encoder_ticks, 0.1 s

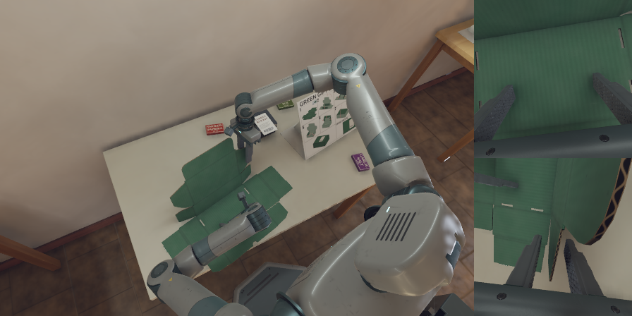R joints 99 30 -119 93 109 -67 -34, 590 -159 158, -19 7 -98, 98 -1 -19, 36. L joints 44 17 -88 122 20 -104 92, 450 -2 19, 43 -1 -90, -1 -100 0, 122. Torso joints 769. Base. Camera 159 279 1149, 38 -35 -85, -62 -78 4
3177,2386,692,3112,3292,1281,1664,36,2554,2241,1052,3430,2279,864,3096,122,769,0,0,2048

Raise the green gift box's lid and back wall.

3170,2380,695,3085,3311,1265,1641,36,2549,2242,1049,3417,2276,876,3098,122,769,0,0,2048
